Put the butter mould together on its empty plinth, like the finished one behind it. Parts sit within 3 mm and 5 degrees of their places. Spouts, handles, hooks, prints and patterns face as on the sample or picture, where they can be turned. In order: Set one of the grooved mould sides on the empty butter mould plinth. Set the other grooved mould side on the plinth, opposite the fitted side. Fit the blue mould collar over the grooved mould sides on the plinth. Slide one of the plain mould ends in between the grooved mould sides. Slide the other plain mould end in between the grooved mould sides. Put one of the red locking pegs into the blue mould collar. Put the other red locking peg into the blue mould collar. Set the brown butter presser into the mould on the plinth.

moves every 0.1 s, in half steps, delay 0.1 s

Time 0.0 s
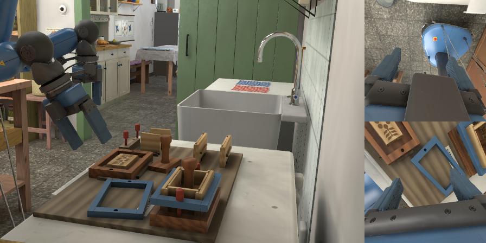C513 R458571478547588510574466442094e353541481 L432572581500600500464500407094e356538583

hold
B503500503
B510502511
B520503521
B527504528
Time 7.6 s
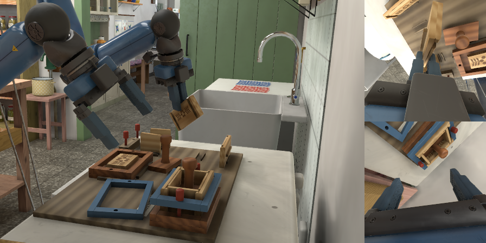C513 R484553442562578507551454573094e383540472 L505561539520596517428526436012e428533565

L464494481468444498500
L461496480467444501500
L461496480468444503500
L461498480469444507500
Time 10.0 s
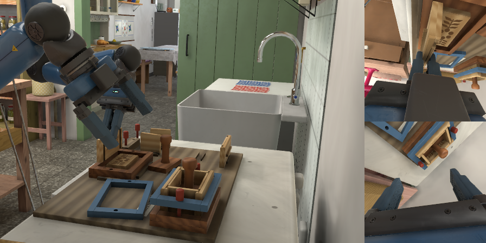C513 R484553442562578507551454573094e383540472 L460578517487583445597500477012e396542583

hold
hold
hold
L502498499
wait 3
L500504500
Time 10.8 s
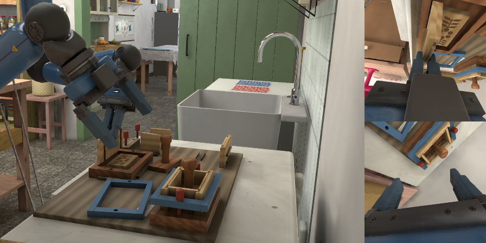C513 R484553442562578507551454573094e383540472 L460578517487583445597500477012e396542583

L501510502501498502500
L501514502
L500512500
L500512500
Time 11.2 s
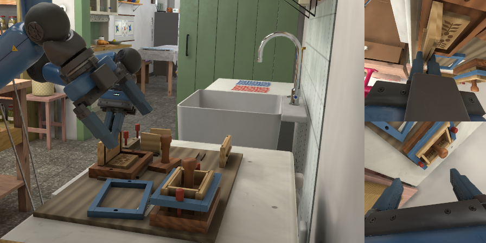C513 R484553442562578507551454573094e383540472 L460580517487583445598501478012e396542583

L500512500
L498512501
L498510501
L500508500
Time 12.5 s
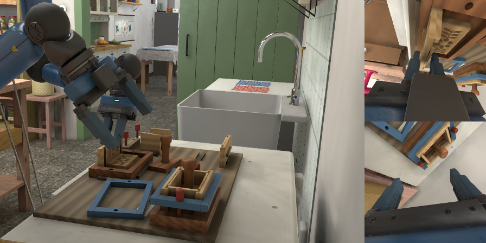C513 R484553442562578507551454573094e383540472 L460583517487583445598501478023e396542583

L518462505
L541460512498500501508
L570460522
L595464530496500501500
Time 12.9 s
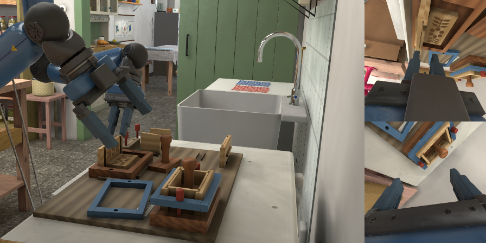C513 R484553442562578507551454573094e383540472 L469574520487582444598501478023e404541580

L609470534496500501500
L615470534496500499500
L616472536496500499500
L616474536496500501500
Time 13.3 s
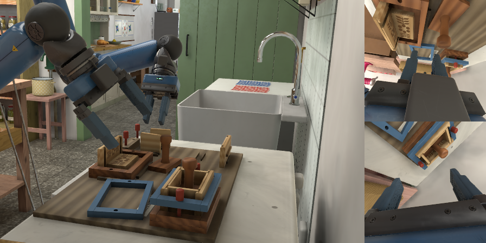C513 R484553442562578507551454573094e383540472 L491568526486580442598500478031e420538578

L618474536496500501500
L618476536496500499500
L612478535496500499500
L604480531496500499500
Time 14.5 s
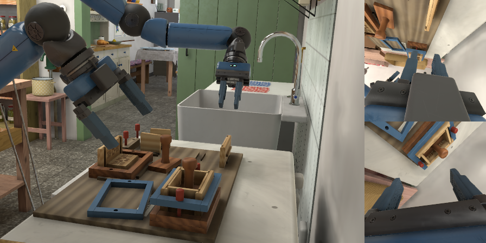C513 R484553442562578507551454573094e383540472 L539559540485576437597500477031e468503581

hold
R498508501e498510501 L498508501e498512501
R498524501e498526501 L498524499e498528501
R500538500e498538501 L499540498e500540500
R502548499e498542501 L502548499e502540499
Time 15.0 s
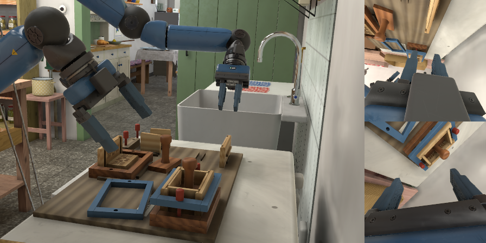C513 R484555443562578507551454573094e383543472 L538562540485576437597500477031e468506581

R500552500e497542503 L502550499e502540499
R498546501e496542501 L500546500e500542500
R498540501e498542501 L498540501e498542501
R500538500e500540500 L498538501e498542501
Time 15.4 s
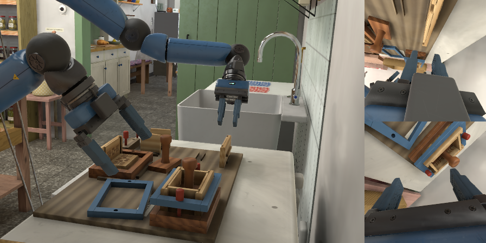C513 R484566442562578507551454573094e382553472 L539573540485576437597500478031e468515581

R500530500e504540499 L500530500e498544501
R500514500e506528498 L500514500e498532501
hold
hold
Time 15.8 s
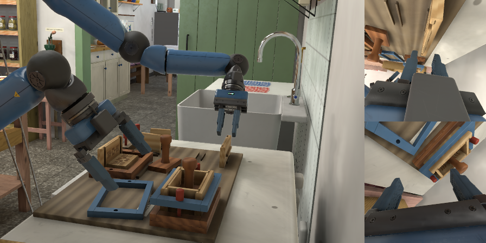C513 R484573443562578507551454573094e383561472 L539579540485576437597500478031e468524581

L498500501
hold
hold
L500512500
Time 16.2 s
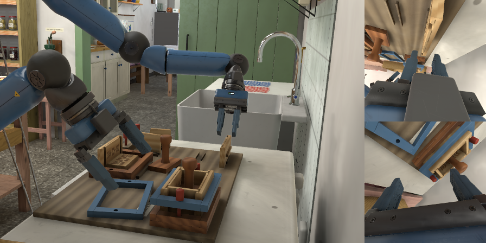C513 R484573443562578507551454573094e383560472 L539579540485576437597500477031e468524581

L501528502499500498500
L501532502
L500528500
L500518500
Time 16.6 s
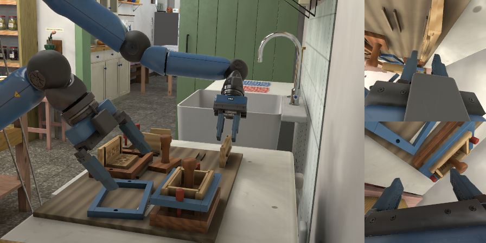C513 R484573442562578507551454573094e383560472 L539585541486576436597500477031e469522581

L500508500500500500500
hold
hold
L500500500500500500469
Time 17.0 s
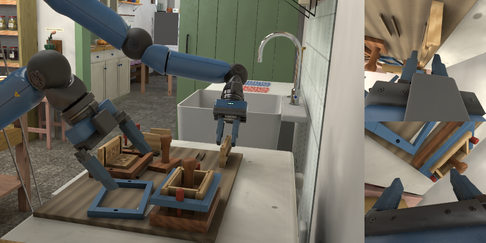C513 R484573442562578507551454573094e383560472 L539586540486576436597499477031e470521581

hold
hold
hold
hold
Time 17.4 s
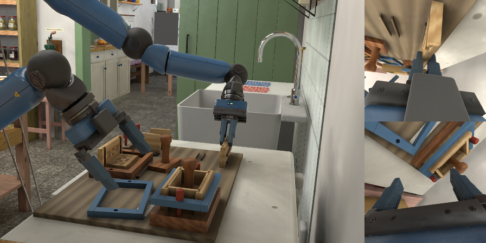C513 R484573443562578507551454573094e383560472 L539587540486576436597500477013e470521581

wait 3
L498488501
L498474501
L493460498
L483452492
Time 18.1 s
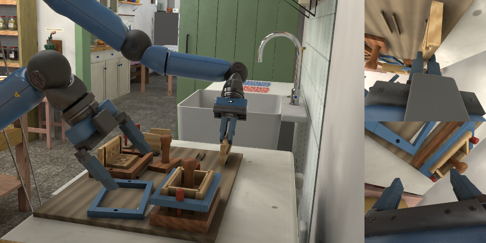C513 R484573442562578507551454573094e383560472 L539583541486576437597500477012e468524581

L462450482
L445450474
L429448470498498499500
L417446463496496495500
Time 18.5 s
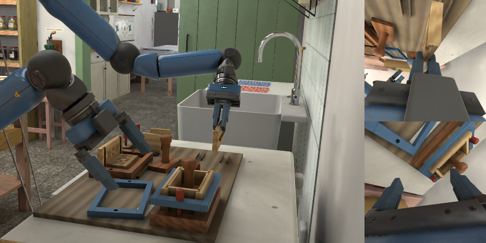C513 R484573443562578507551454573094e383560472 L531573537486576437597499478012e460534580

L407450457495496495500
L402452453495496495500
L399460451495496495500
L395468450493498498500
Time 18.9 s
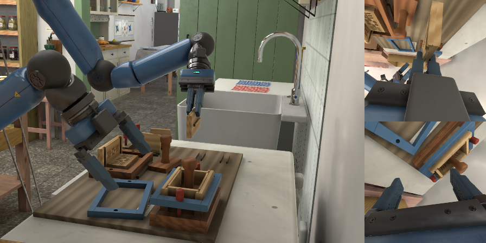C513 R484573443562578507551454573094e383560472 L509561527493575434598493482012e438550577

L395484450
L395504452499502504500
L408528459502506508500
L429554470507508509500
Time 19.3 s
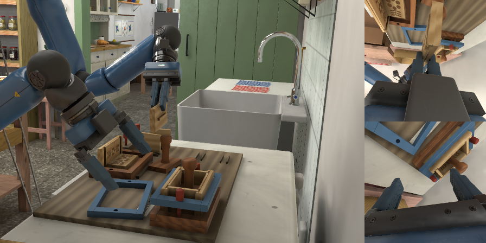C513 R484573442562578507551454573094e383560472 L488559518493573433598493483012e426556576

L455568481506508507500
L477570492503504503500
L491558498502502501500
L498540501
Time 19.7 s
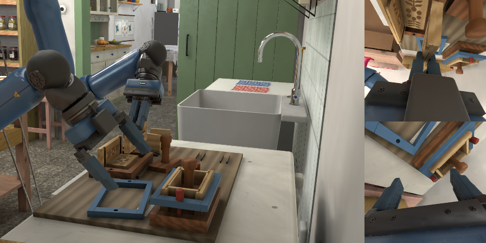C513 R484573442562578507551454573094e383560472 L477572513486575436597499478012e416559576

L500522500
hold
hold
hold
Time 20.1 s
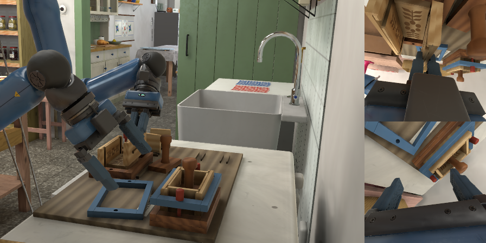C513 R484573442562578507551454573094e383560472 L477578513486576436597499477012e414559577

L500502500
L502506499498498501500
L500510500
L500512500
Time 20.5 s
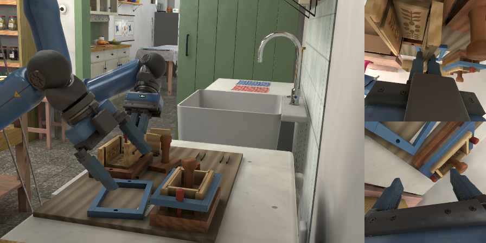C513 R484573442562578507551454573094e383560472 L477579513486575436598499478012e414559577

L500512500
L500512500
L500512500
L498510501
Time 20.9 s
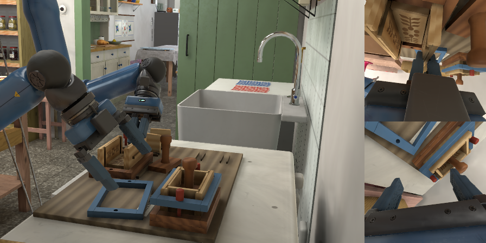C513 R484573442562578507551454573094e383560472 L477582513486575436598499478012e413560577

L498506501
L500504500
hold
hold
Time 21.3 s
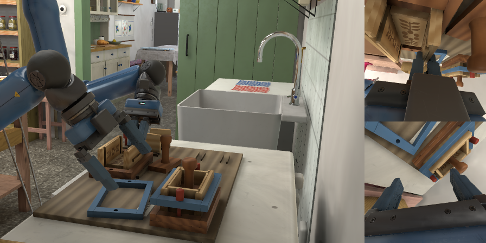C513 R484573442562578507551454573094e383560472 L477584513486576436598499478012e412560577

L500500500500500500511
hold
hold
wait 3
R500500500498500501460 L500496500
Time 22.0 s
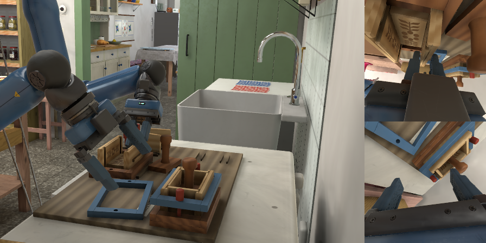C513 R484573443562578507551454573094e383560472 L477584513486576436598499478023e412560577

R498502501494496500460 L500482500
R497506503491492496460 L499468502
R493514506482484497460 L495464512504506491500
R490522509474478497464 L490466524509512479500
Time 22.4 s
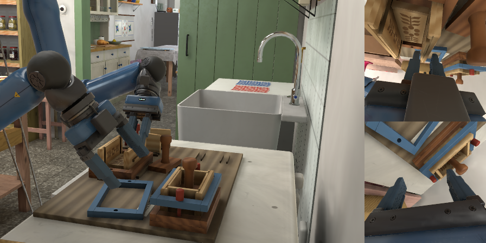C513 R484573443562578505548456576074e382561473 L477580514486576436598499478023e413560577

R488526510467472495500 L484476538516520467500
R487532512462466492500 L481486551521526457500
R487534512462466492500 L480492555524530452500
R489532511465470493500 L481494557523530450500
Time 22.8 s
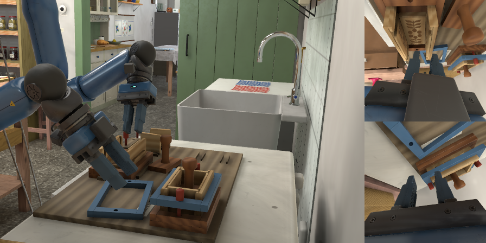C513 R481579445565576500529475593038e375562477 L474575522498584446591479463023e408561579

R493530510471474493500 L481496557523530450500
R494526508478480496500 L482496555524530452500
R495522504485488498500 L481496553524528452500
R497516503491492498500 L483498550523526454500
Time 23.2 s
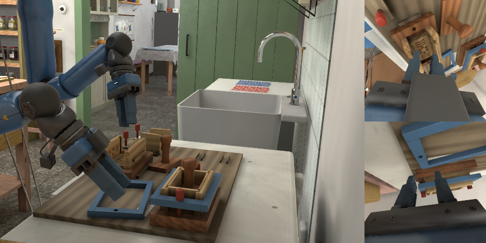C513 R479587447569573496507498600038e367562480 L470573536524589461563455436023e390562586

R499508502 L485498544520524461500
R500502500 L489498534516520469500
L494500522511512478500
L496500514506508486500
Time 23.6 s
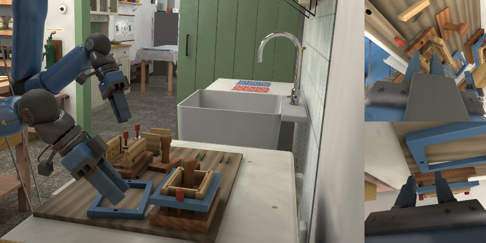C513 R479588448569572496505500600038e367562480 L467573544541585467539451422023e378560591

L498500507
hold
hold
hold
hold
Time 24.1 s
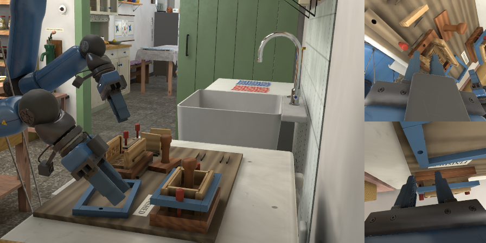C513 R479588447569572496505500600038e367562480 L466573546545583467533451420023e374559593

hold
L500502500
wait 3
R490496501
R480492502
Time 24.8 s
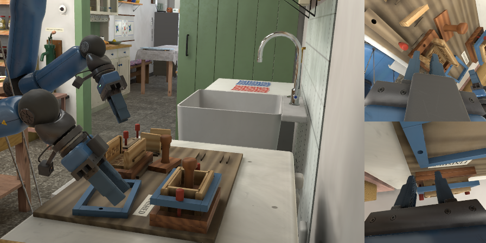C513 R479588447569572496505500600038e366562481 L466573546545583467533451420023e374559593

R470492504500502500500
R466496505
R474504503
R486510502
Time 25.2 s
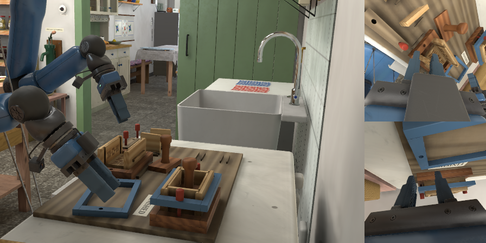C513 R473587448569572496506500600038e362561483 L466573546545583467533451420023e374559593

R494508502
hold
R500500500
hold
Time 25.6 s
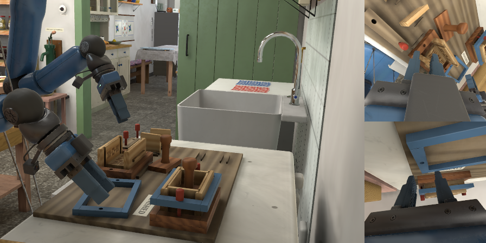C513 R471589448569572496506500600038e359561484 L466573546545583467533451420023e374559593

R500500500
R500508500501500502500
R502518499
R502528499
R500530500
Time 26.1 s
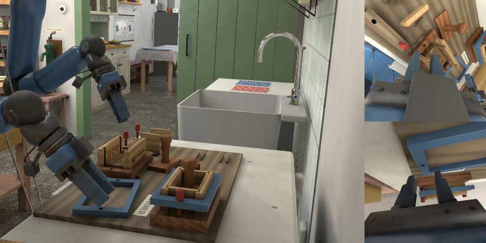C513 R472591448568573496506500600038e360561484 L466573546545583467533451420023e374559593

R498524501
R498516501
R500510500
R500504500
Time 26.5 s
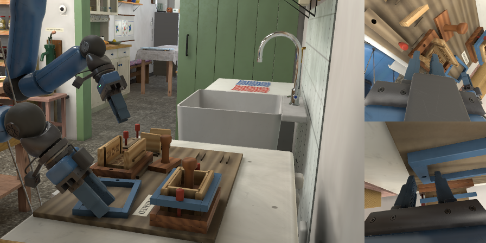C513 R471596448568573496506500600038e359561484 L466573546545583467533451420023e374559593

hold
R500500500500500500462
hold
R500500500
hold
